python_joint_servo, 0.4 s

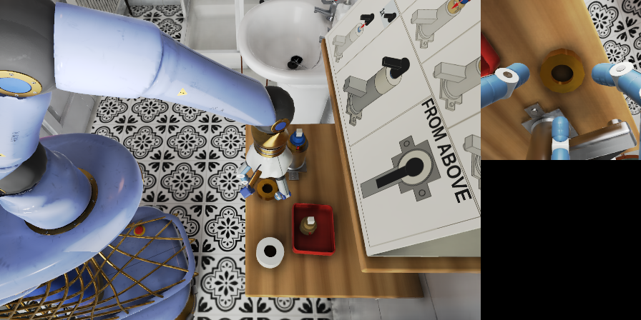R joints 36 32 25 106 -19 44 -98, 500 -137 855, 3 -2 -100, -12 99 -2, 64, tips 0 -40 147, 34 20 147, -35 20 147. Torso joints 479. Camera 335 -405 1486, 18 47 -86, 92 -39 -3
arm.servo_j([0.633, 0.564, 0.428, 1.843, -0.338, 0.771, -1.719])
arm.gripper.move(0.064)
arm.move_thumb(0.000, -0.040, 0.147)
arm.move_index(0.034, 0.020, 0.147)
arm.move_middle(-0.035, 0.020, 0.147)
torso.move(0.479)

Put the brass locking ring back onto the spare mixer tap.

arm.servo_j([0.625, 0.579, 0.417, 1.854, -0.348, 0.743, -1.706])
arm.move_index(0.035, 0.020, 0.147)
